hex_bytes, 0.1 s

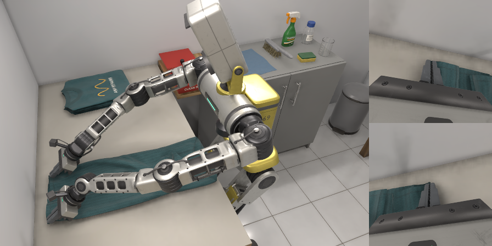R -538 949 727, -71 66 -25, -34 0 94, 2. L -480 949 529, -70 67 -24, -33 0 94, 3. Base. Camera 1748, -1 68 73, 100 1 0

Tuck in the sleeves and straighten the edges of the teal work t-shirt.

82C8007D88488127B4FFF82E7F87D87B980F838F1E800800800
